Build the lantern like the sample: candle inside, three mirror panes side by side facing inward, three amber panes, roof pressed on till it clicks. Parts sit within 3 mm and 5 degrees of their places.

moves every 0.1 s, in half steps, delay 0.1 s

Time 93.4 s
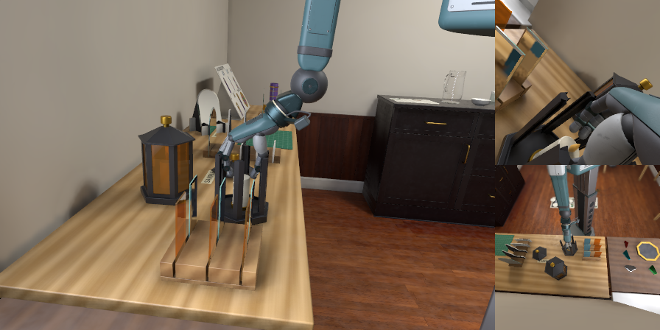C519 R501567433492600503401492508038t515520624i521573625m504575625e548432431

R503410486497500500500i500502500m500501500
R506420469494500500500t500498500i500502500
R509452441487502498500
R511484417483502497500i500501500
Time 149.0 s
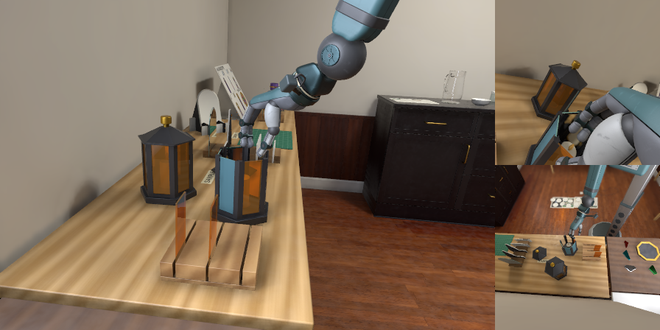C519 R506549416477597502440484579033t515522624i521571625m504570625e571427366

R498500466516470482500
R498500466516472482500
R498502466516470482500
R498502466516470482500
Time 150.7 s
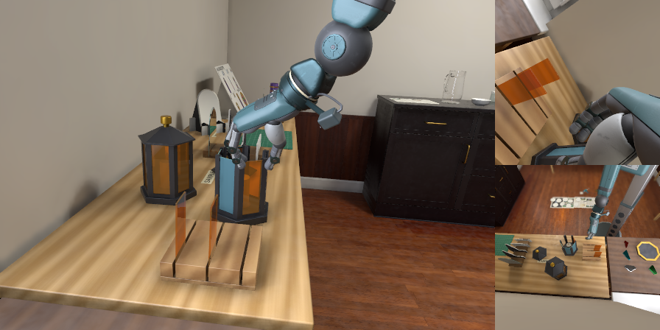C519 R506550396503593536401498515032t515523624i521570625m504570625e564420356

B490500504
B476500510
B463499522
R493500493 B460498529
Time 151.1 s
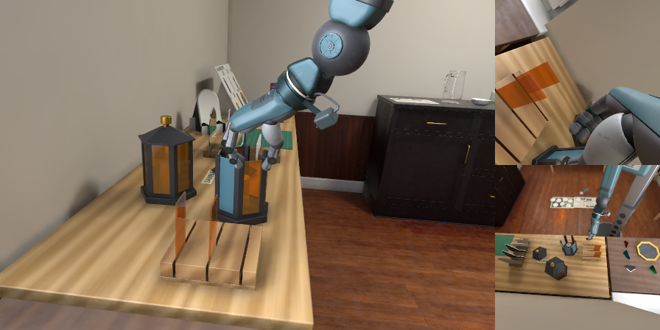C519 R503550392503593535401497516032t515523624i521570625m504570625e562420353

B467498525
B483499516
R508500509
hold
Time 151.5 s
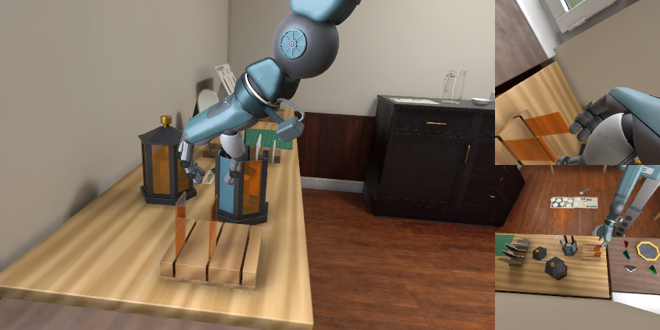C519 R490550376502593536401498510032t515523624i521570625m504570625e550420339

hold
hold
hold
hold
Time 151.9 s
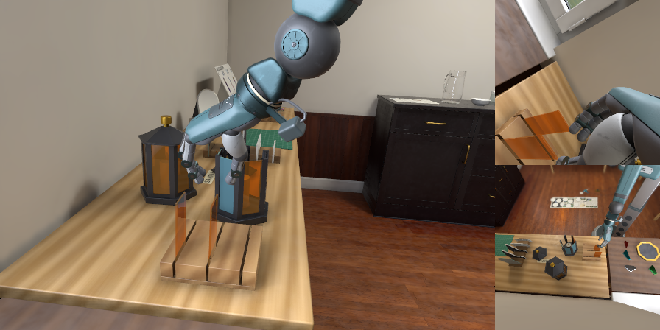C519 R490550377502593536401498510032t515523624i521570625m504570625e550421340

hold
hold
hold
R500526500t500504501i500496501m500495500
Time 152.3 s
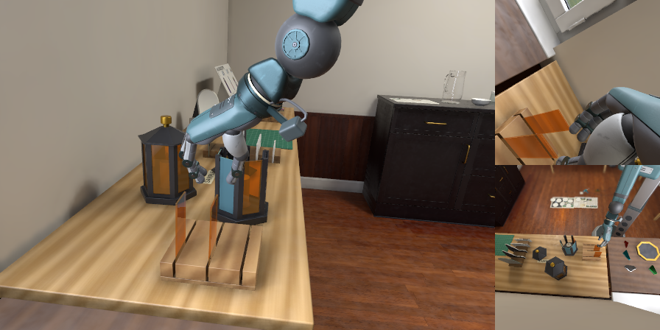C519 R491550377502593536401498511032t515523624i521570625m504570625e550420340

R499552501
R499562501497502500500t500504500i500495500m500494500
R499556501t500506500i500493500m500494500
R500534500i500493500m500495500
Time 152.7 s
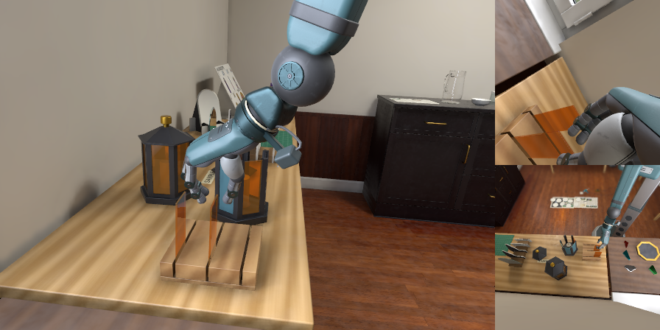C519 R490560377502594535401498512023t515527625i521566626m504565626e549428341

Rt500505500i500494500m500494500
Rt500505500i500493500m500494500
Rt500505500i500493500m500494500
Rt500505500i500493500m500494500
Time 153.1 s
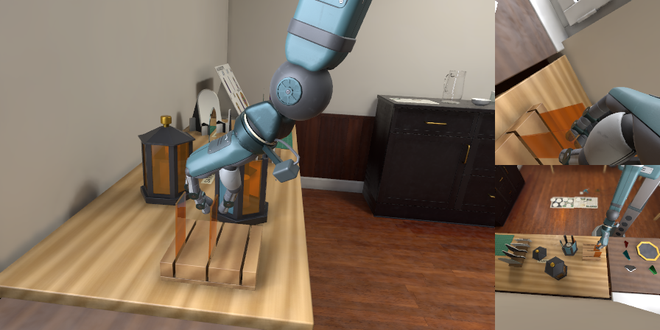C519 R490563377502594535401498512009t515533625i521557626m504557626e548432341

Rt500505500i500494499m500494500
R501500499t500505500
Rt500501499i500497499m500499499
Rt502519492i499486494m501494496
Rt504535481i498475487m501488492
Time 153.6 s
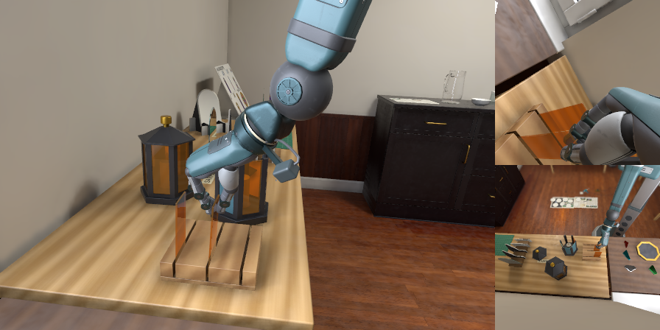C519 R490563377502594535401498512000t515537625i521552626m504552626e548432341

Rt507544471i497467480m501484490
Rt506543472
R500496500
R501478501
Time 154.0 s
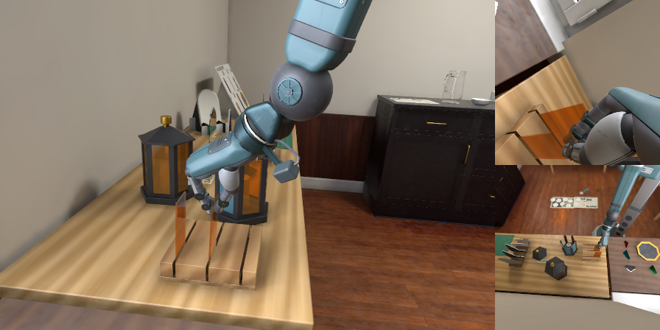C519 R490563377502594535401498512000t516540623i521551626m504551625e548432341

R503456500
R503436500
R503426500
R500408503
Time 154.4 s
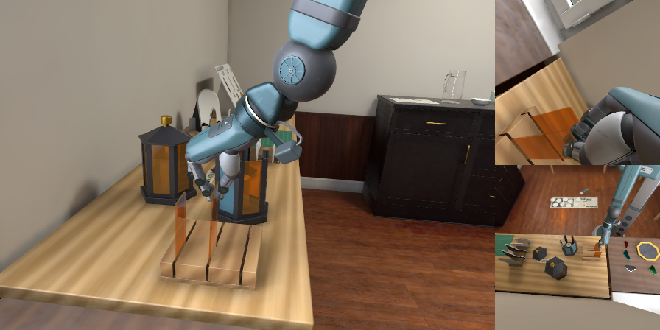C519 R490556377502594535401497512000t516540623i521551626m505551625e549425340

R500394503
R501386501
R508388500
R540414500499506501500
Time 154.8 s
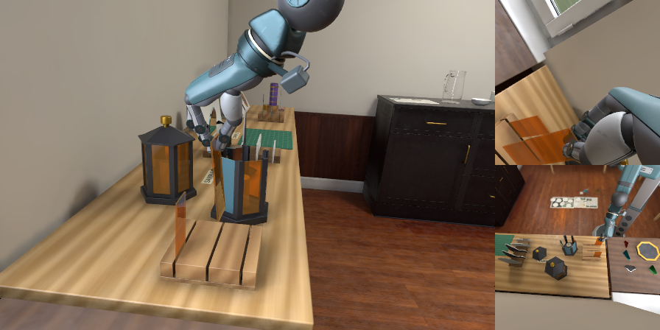C519 R490534377502594535401497512000t516540623i521551626m505552625e555407337

R575446499500510503500
R599476501500514506500t507541474
R602492501500514506500
R588500501500514503500
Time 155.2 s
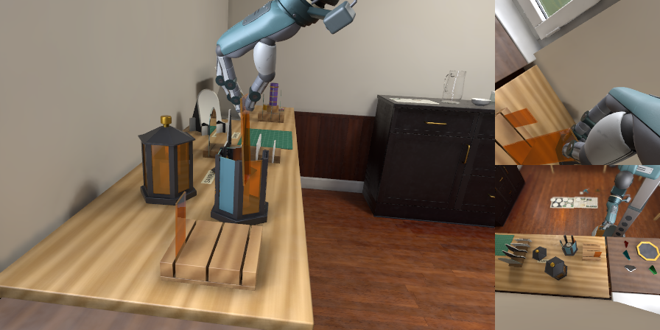C519 R503521377501594535402495518000t516540623i521551626m505552625e564393335

R565502501500510503500
R535502502
hold
hold
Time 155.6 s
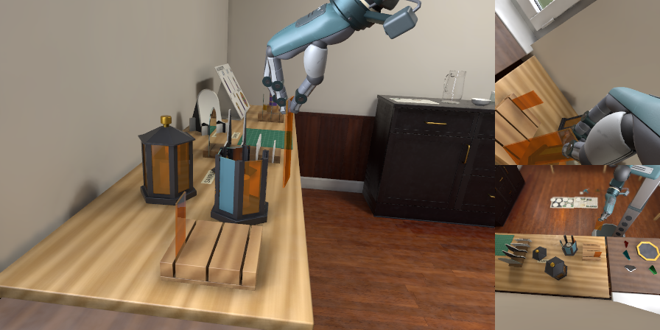C519 R517521376501594535403492525000t516540623i521551626m505551625e569390337

hold
B500500500
B503500502
B507500505
